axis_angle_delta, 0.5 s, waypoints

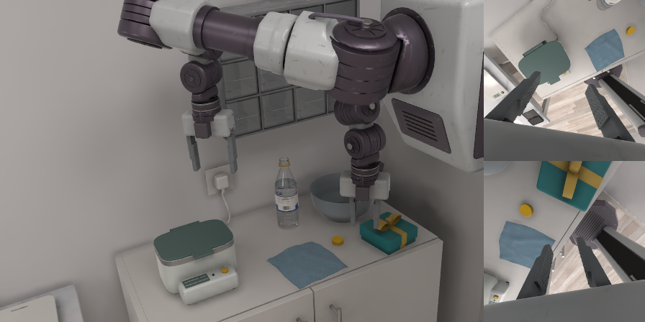R 359 -10 910, 0 -1 -100, -70 -72 0, 43. L 512 305 1097, 0 -1 -100, -68 -73 1, 84. Camera -528 642 1607, 85 -33 -42, -40 -91 -10

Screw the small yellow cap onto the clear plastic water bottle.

right position: 8.1 1.0 -0.4; rotation: 0.01 -0.02 -1.00 18.1
left position: 0.4 -4.8 -6.5; rotation: -0.90 -0.31 -0.30 17.8
